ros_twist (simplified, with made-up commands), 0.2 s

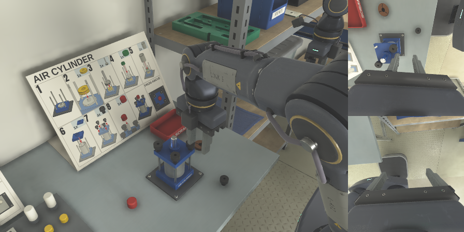R 329 -235 207, 0 0 -100, 0 -100 0, 110. L 433 181 166, 0 0 -100, -100 10 0, 36. Base. Camera 141 588 650, 53 -58 -62, -74 -67 -1

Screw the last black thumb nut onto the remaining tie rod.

right_twist: {linear: {x: 0.000, y: 0.000, z: 0.000}, angular: {x: 0.00, y: 0.00, z: 0.00}}
right_gripper: {position: 0.110}
left_twist: {linear: {x: -0.080, y: -0.085, z: -0.088}, angular: {x: 0.01, y: 0.00, z: 2.03}}
left_gripper: {position: 0.036}
cmd_vel: {linear: {x: 0.000, y: 0.000}, angular: {z: 0.00}}
